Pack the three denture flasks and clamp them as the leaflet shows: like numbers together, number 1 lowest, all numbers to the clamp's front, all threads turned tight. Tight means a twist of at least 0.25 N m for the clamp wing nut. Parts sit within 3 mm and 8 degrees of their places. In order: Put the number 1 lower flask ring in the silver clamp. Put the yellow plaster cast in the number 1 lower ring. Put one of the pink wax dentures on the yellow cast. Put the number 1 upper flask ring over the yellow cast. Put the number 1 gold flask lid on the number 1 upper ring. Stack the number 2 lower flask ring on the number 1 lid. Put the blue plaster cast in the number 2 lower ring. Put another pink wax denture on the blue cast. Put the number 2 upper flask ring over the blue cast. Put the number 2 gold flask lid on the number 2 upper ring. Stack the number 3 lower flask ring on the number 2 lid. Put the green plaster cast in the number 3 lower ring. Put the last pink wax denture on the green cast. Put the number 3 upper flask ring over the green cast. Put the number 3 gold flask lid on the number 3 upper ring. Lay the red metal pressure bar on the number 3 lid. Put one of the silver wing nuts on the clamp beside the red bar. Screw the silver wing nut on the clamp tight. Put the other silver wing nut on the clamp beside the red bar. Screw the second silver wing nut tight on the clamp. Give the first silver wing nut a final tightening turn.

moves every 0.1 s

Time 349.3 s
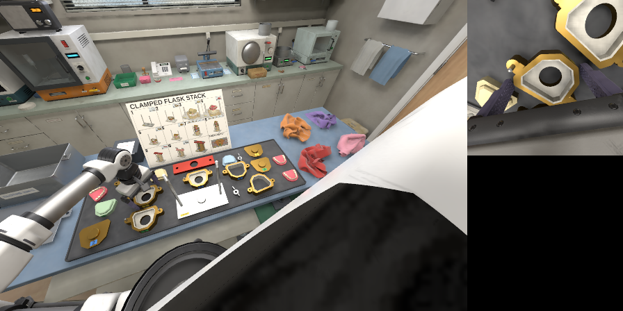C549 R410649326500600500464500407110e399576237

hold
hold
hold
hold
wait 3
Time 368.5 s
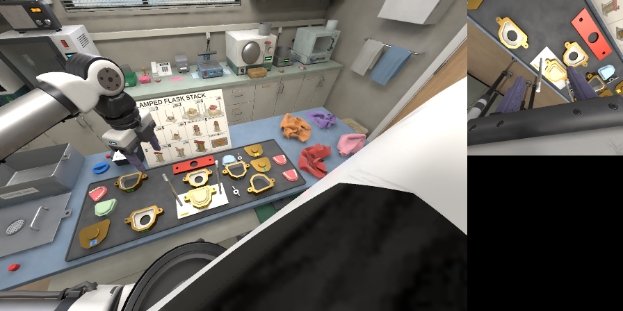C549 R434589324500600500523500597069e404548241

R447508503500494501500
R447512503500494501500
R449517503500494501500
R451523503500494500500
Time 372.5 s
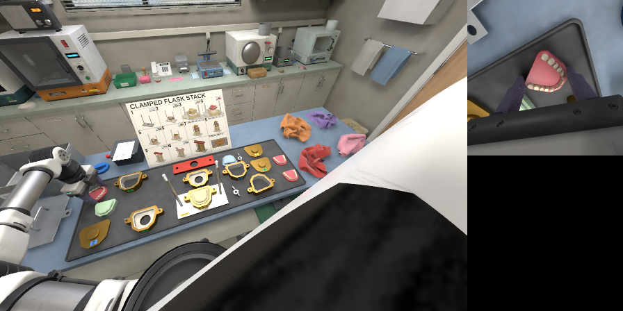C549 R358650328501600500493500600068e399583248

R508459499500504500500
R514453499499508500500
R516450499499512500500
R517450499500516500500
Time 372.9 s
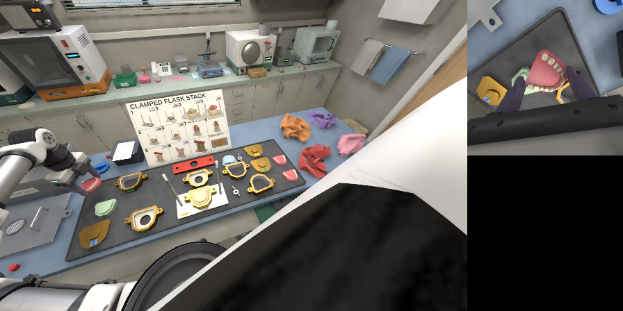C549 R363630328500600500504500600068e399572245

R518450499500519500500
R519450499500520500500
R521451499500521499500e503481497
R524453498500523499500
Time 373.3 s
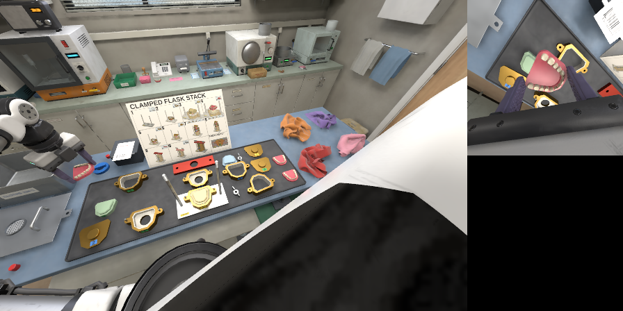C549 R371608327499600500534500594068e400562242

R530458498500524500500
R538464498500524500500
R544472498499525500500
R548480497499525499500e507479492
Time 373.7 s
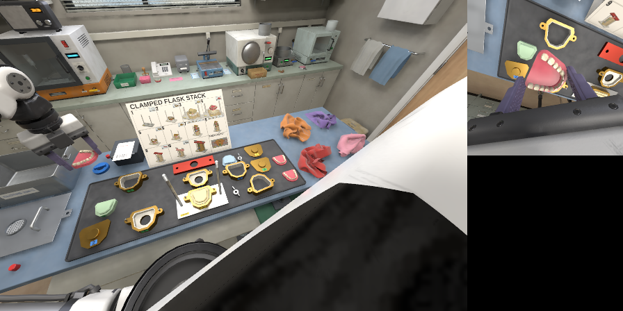C549 R387592326499600500566501575068e402555240

R551489497500526499500e507481491
R553495497500526499500e503492494
R554498497500526499500e500500499
R554500497500526499500
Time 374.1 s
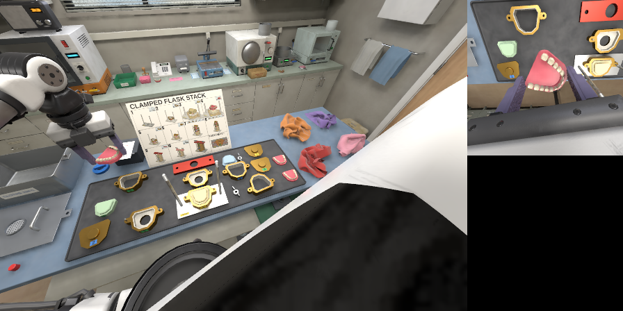C549 R410588325499600500590501544068e404549237

R554501497500526499500
R554501497500526500500
R554501497499525500500
R554501497499525499500
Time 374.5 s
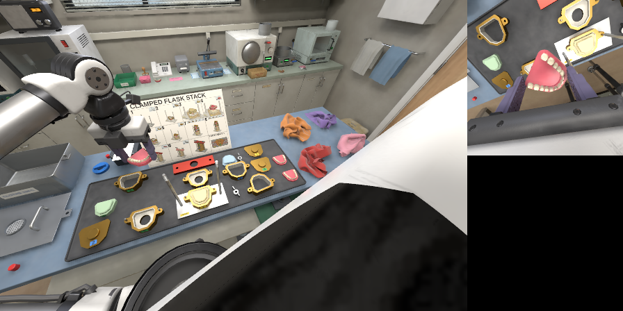C549 R433588323498600500600502506068e403549241

R554505497500524499500
R552511497500522499500
R547521497500521499500
R540531498500520499500
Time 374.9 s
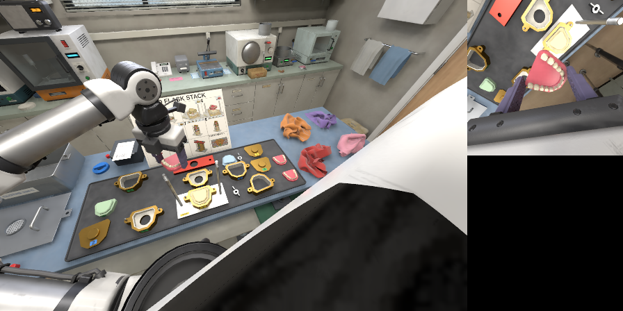C549 R453591322498600500597502475068e403551251

R528542499500519499500
R517549499500517500500
R508552500500512500500
R503552500500507499500e495530505
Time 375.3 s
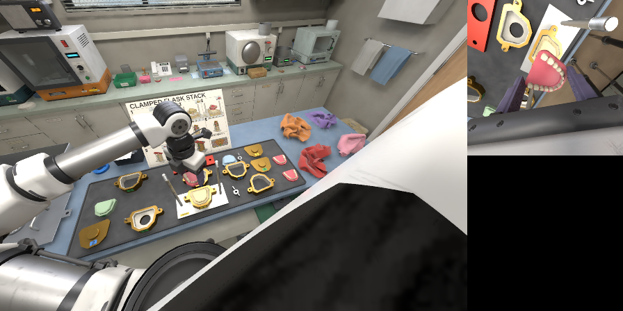C549 R464614322498600500586502449068e402560258

R501551500500504499500e495530502
R500549500e497526502
R500539499
R501527499
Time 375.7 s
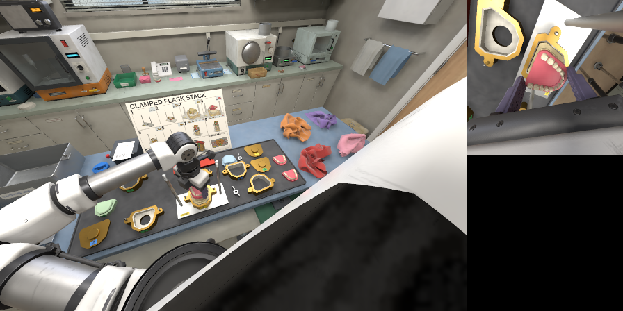C549 R465635322499600500584501446068e400572259

R500514500
hold
hold
hold
R500501500
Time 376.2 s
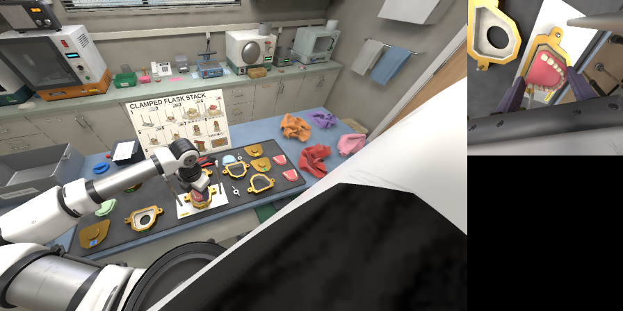C549 R464638322499600500584501446068e400573259

R500503500501500501500
R499504500
R499504500
R500505500
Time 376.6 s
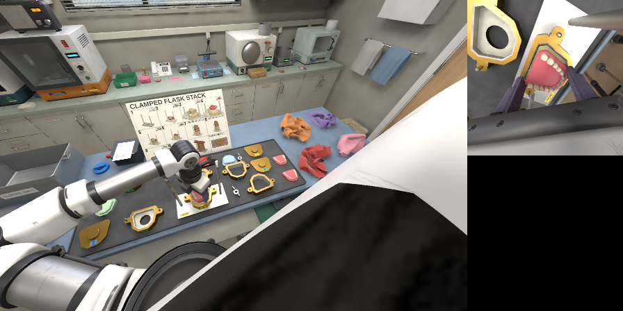C549 R464640322498600501584502446068e400574259

R500505500
R500505500
R500505500
R500504500
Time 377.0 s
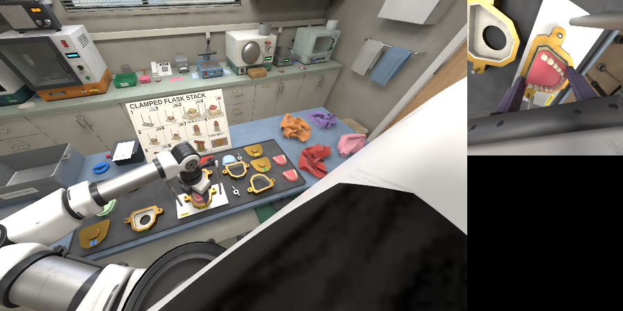C549 R464642322498600501584502446068e400575259

R500500500
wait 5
R500500500500500500510
hold
hold
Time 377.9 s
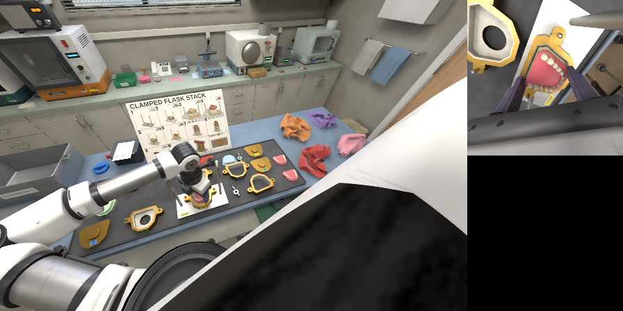C549 R464642322498600501584502446076e400575259

hold
hold
R500492500
R500480500
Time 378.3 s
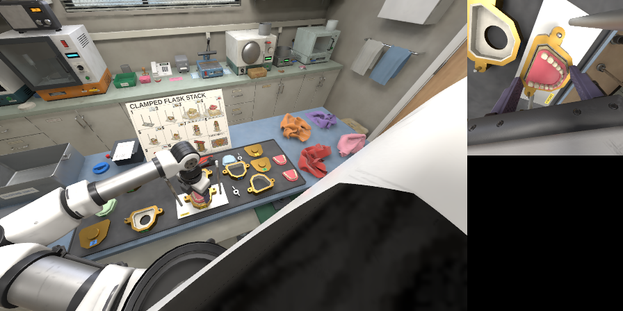C549 R464639322498600501584502446078e400574259

R500466500
R500455500
R500449501
R500447501
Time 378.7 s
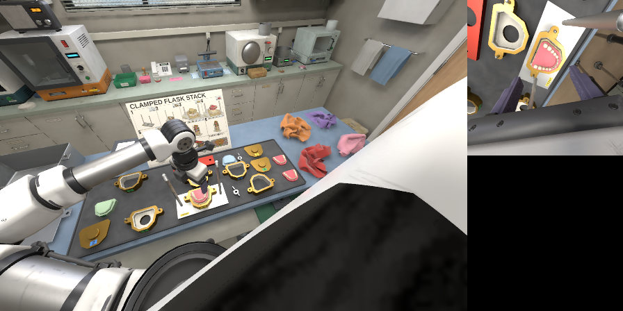C549 R464619322498600501584502446078e401565258

R503447501
R507448502e507477508
R517453505
R529460509499502500532
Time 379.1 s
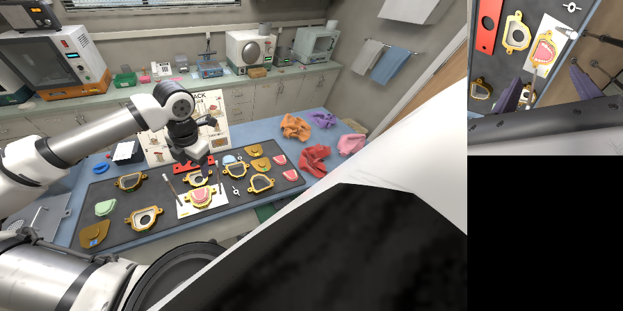C549 R470598323498600501584502446078e404554261

R540474512499508501500
R547490514500516500500
R549505514500522500500
R547517513499525500500
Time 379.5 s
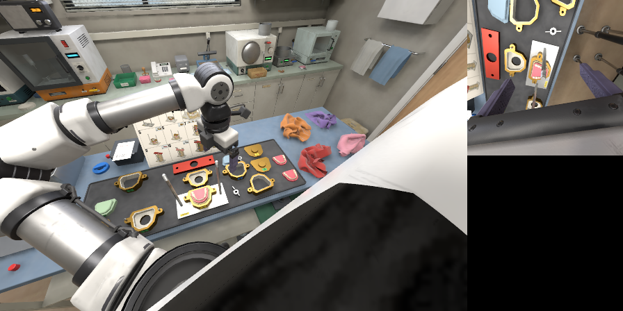C549 R490595329497600501567502426110e413547281

R544526513499528499500
R540533512500529499500
R536538510500530499500
R533541508500530499500
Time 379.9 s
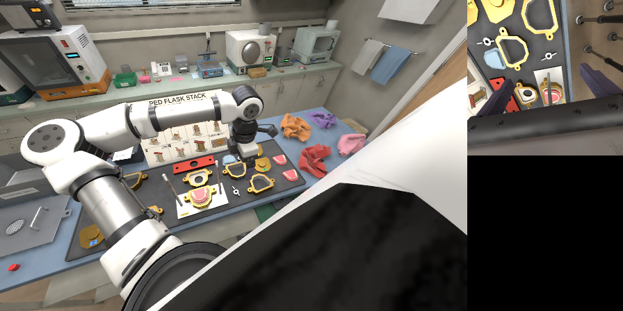C549 R507610334498600500528501404110e423554300

R531543508500529499500
R529544508500528499500
R528544508500526498500
R527544508500522498500
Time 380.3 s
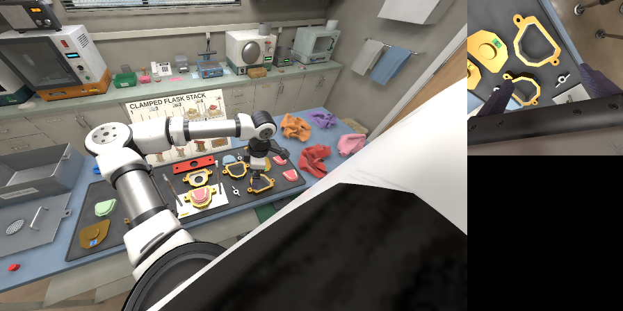C549 R520629337500600500488500401110e432565313

R521538506500516499500
R515529504500509500500
R508517502501504500500
R502507501
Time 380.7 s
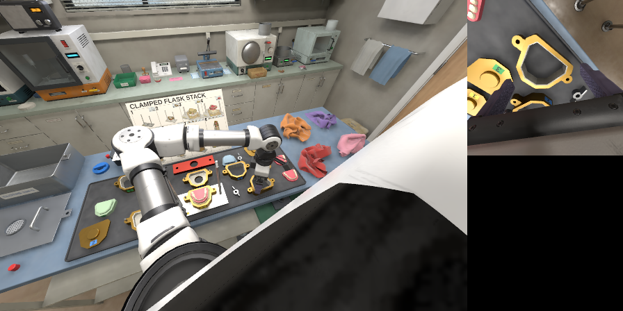C549 R526640339499600500475500403110e438572319

hold
hold
hold
Re501495500
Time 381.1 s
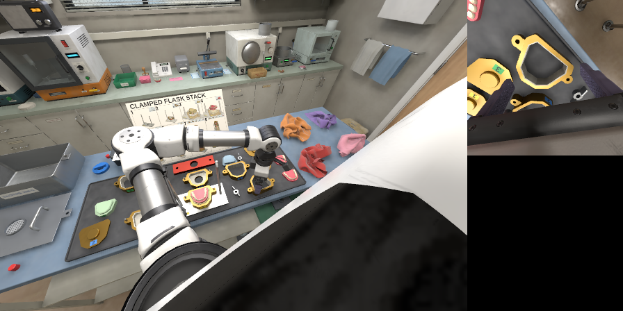C549 R526640339500600500475500403110e438572319

Re503484500
Re503475499
Re503480499
hold
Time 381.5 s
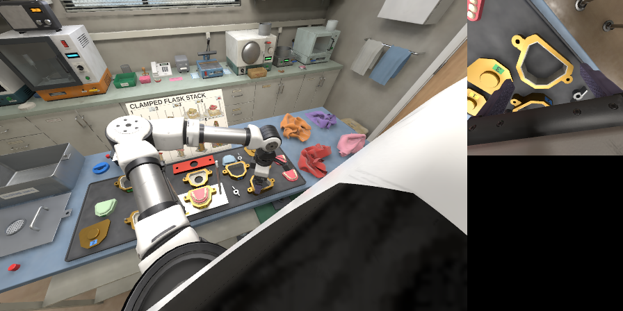C549 R526640339500600501475501403110e440565319

hold
R501509499499500499500
R501517498499501499500
R501519499
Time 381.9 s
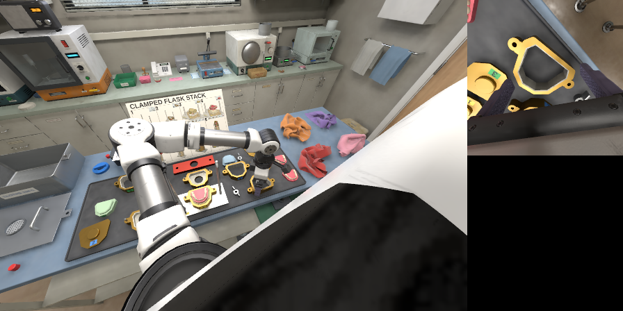C549 R526645338501600500474500403110e440566319

R500515500
R500508500
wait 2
R500500500500500500477
hold
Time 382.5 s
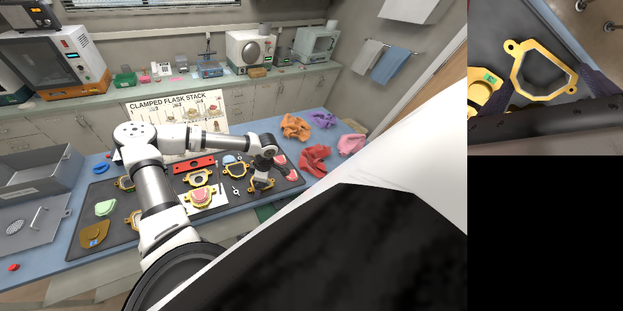C549 R526648338500600500474500403110e440569319

hold
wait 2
R500500500
hold
hold
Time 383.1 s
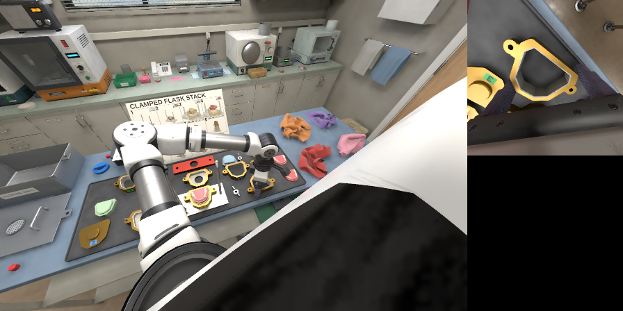C549 R526648338500600500474500403099e440569319

R497487499
R494472499500499500500
R489458498500491500500
R484450496500481500500
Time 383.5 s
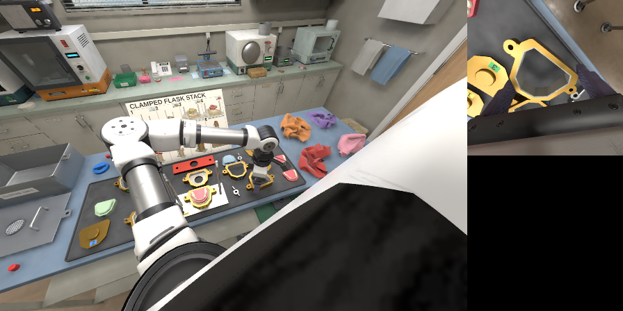C549 R523638338500600499480500402099e437563316

R481449495500471500500
R481453495500464501500
R482457495500462501500
R483460495500462501500e486487481
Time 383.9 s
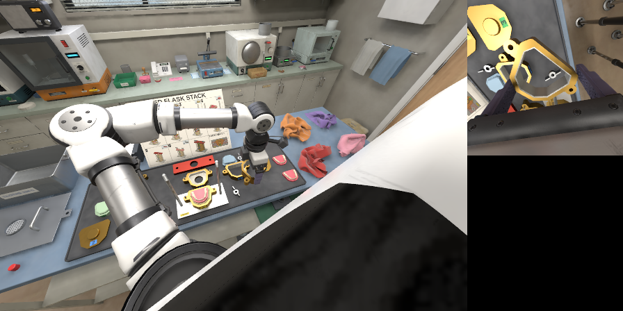C549 R515617335500600500529500404099e430549306

R484462496500461500500e486493482
R484464497501461500500e487497485
R484464496501461501500e490492484
R485466496500462500500e491491484
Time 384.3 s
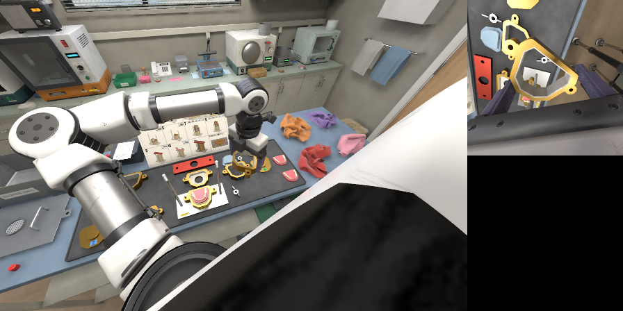C549 R508601333500600501578501437099e424547299

R484467496500462500500e491492484
R482468496501462500500e492485479
R480469496501462500500e491490480
R478470494500462500500e490493479
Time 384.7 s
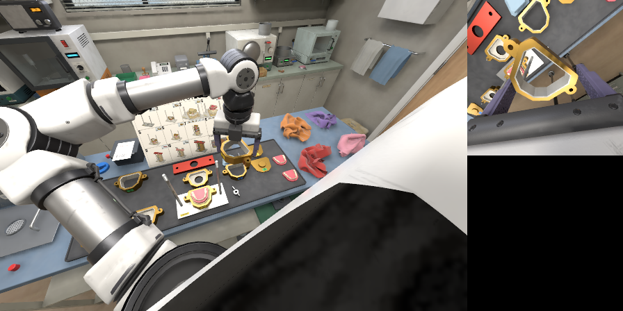C549 R500588332500600502600501491099e420542290

R475474493500462500500e490487472
R471478493501461500500e489486466
R466483491501462500500e485499469
R463491490500462500500e484503466
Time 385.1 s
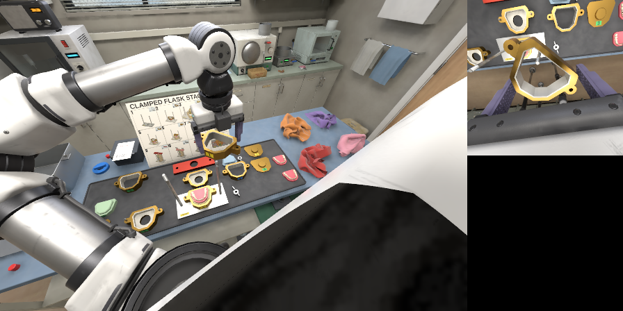C549 R487578328499600503588499548099e414539277

R460503490500462500500e485500459
R461513489501462500500e487500455
R468528491501465500500e489504462
R476542494500471500500e488518478
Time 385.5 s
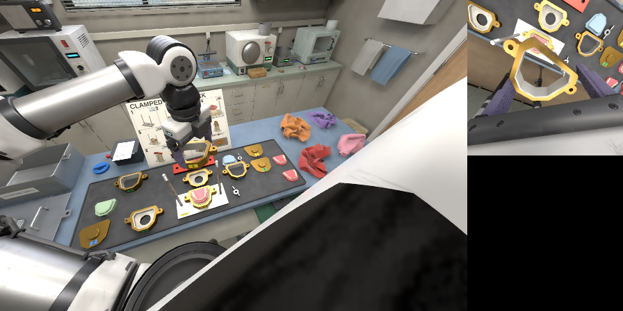C549 R471585324499600503548498588099e408540260

R487550496500483500500e486532495
R495553498e489533503
R499553499e494524505
R501552499e495522505
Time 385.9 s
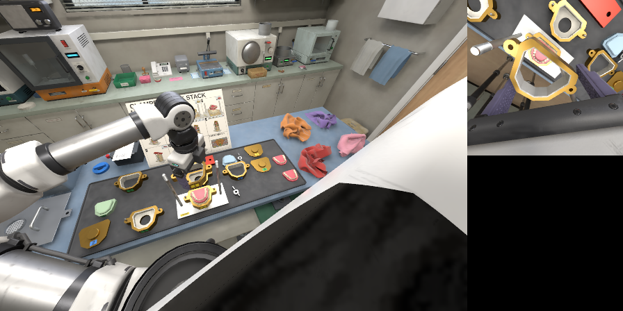C549 R467609323498600503534498594099e403553258

R501551499e496522506
R500548500e497522507
R500538500
R501527499
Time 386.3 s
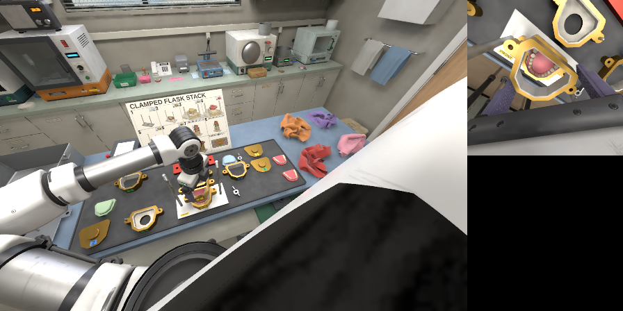C549 R467630323499600503534498594099e402563261

R501513499
hold
R500498500
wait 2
R500500500
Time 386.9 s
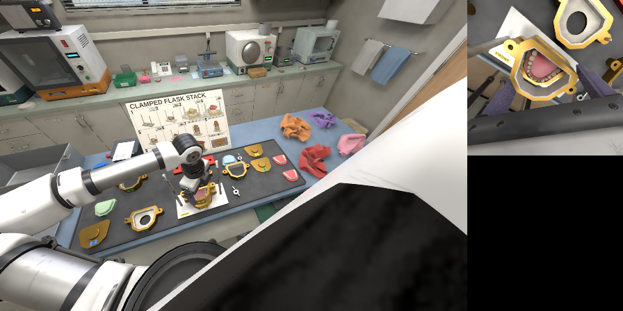C549 R467634323498600503535498594099e401565261

R501501500
R501502500
R501503500
R500503500
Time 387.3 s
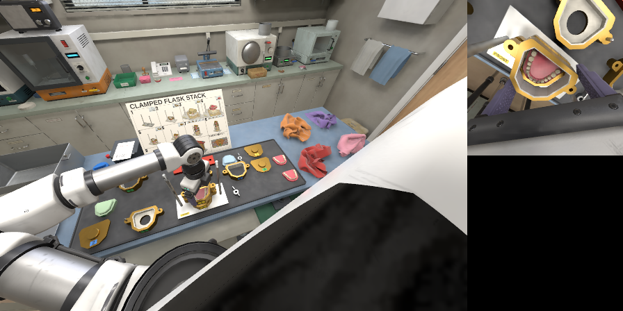C549 R468635323498600503535498594099e401565262

R500503500
R500503500
R500504500
R500503500
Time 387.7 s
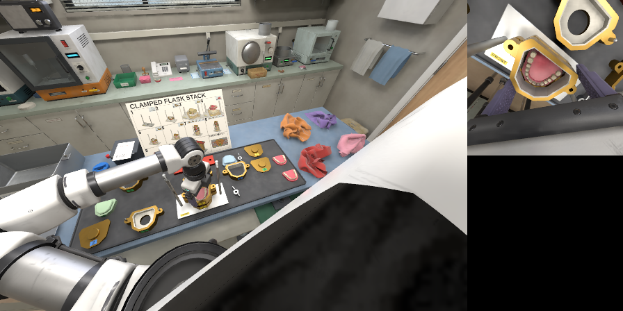C549 R468637323498600503535498594099e401566262

R500503499
R500503499
R500503500
R500502500
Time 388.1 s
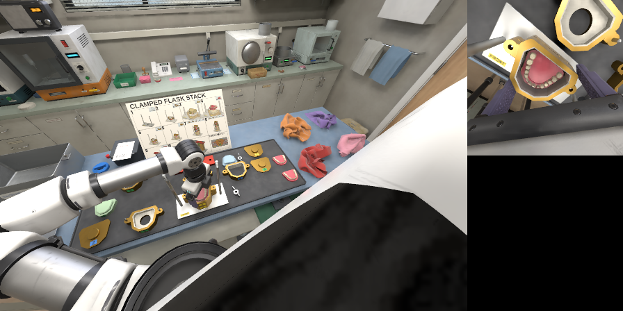C549 R468639323498600503535498594099e401567263

R500501500500500501500
hold
hold
R500499500500500500500
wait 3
R500500500500500500511
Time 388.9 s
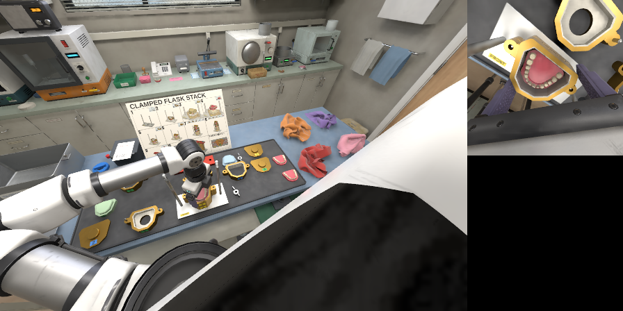C549 R468639323498600502535499594099e401567263

hold
hold
hold
R500496500
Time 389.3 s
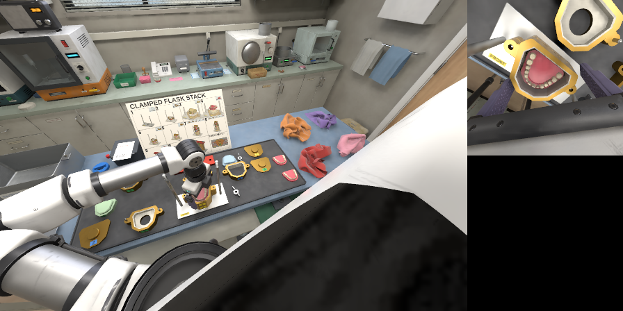C549 R468639323498600502535499594110e401567263

R500485500
R500472500
R500459501
R500450501
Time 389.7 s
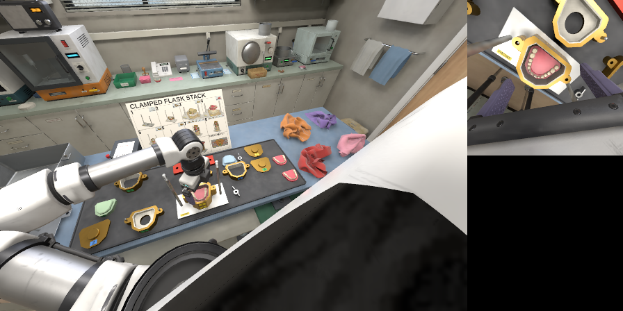C549 R468628323498600502535499594110e402561262

R501446501
R502446502e505478497
R504446505e507479503
R510452512
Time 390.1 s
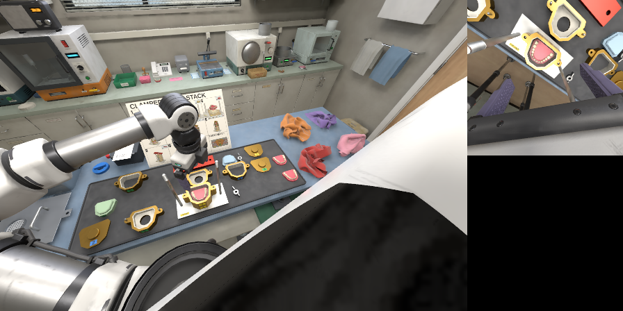C549 R469604324498600503535498594110e405550260

R520467524500501500500
R528485534500502500460
R532506538499503500460
R532521538499504500460
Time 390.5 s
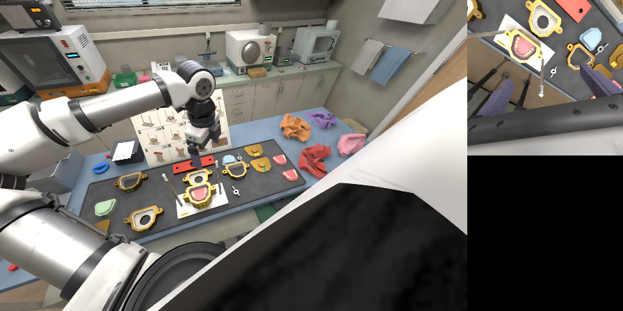C549 R480596337498600502537499593110e412543277

R531527537500504499500e520511548
R531529536501504499460e520516545
R531530535501505500461
R531530536500505500500
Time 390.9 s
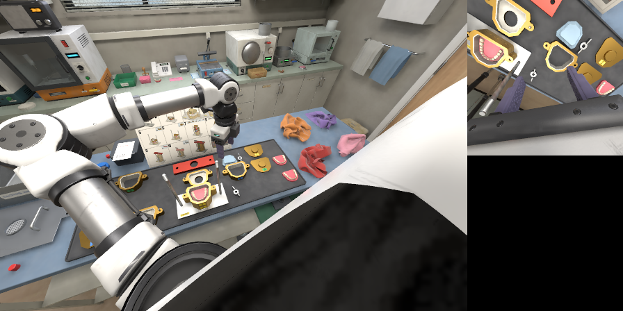C549 R494608353498600501543500590070e422549298

R530530536500505499500
R530530536500505499500
R530530536500505500500
R531530536501505500500
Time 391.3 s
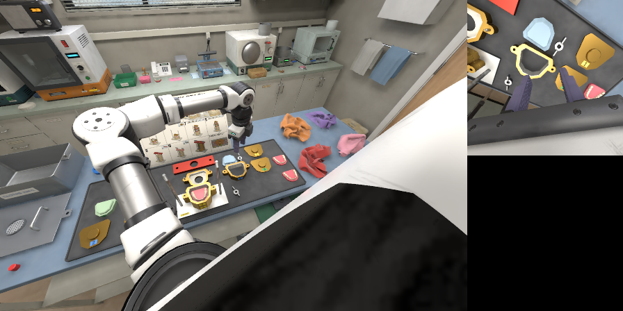C549 R507621368499600500550501587047e436556314

R531531536501505499500
R530531536501504499500
R529531535500504500500
R526530531500503500500
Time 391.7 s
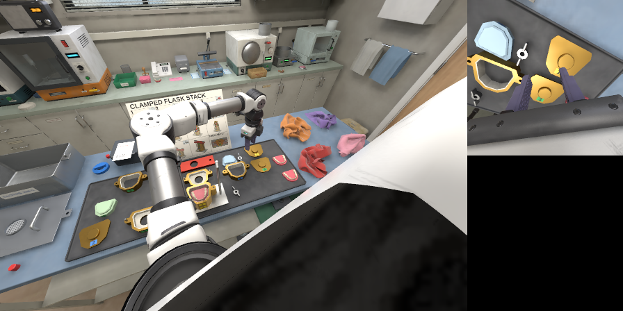C549 R519632382500600500555501584047e452566326

R519527522501502500500
R511520514
R504511507
R501503502
